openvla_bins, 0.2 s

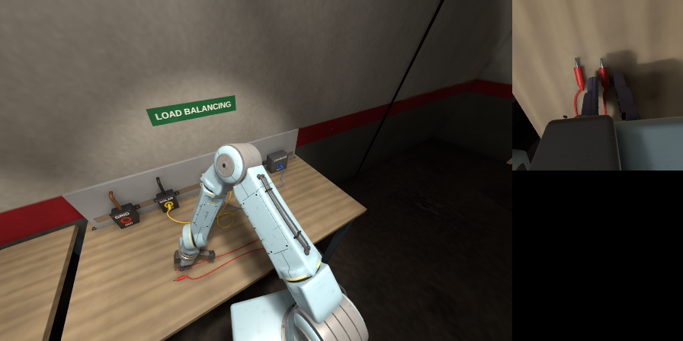R -288 377 667, -42 81 42, -41 -58 71, 22. Base. Camera 745, 0 -77 -64

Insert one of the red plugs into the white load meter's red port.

127 135 134 130 129 127 77 128 128 128
